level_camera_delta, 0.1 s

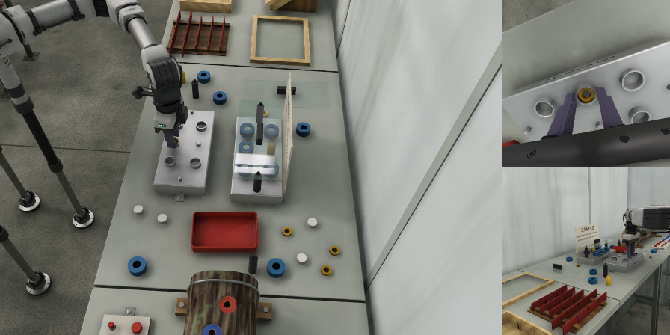R -178 903 813, 0 100 0, 16 0 99, 32. Base. Camera 968, 3 78 62, 100 -4 0

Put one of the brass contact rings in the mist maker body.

R500500500500500500506
